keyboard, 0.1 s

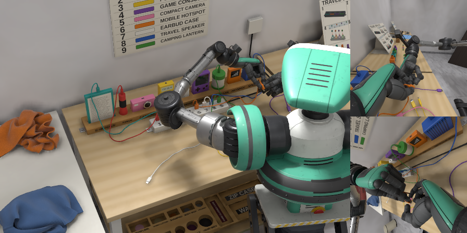R 340 1167 1438, -72 5 -69, -43 75 50, 10, tips 18 29 106, 17 65 108, 6 44 74, -10 41 64, -22 39 58. L 336 1152 1454, 46 73 -51, -79 8 -60, 0, tips 15 -37 125, 16 -56 126, 6 -44 67, -10 -41 60, -22 -41 55. Base. Camera 1324, 0 67 74, 100 -1 0

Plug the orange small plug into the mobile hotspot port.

R> d6 f2 w1
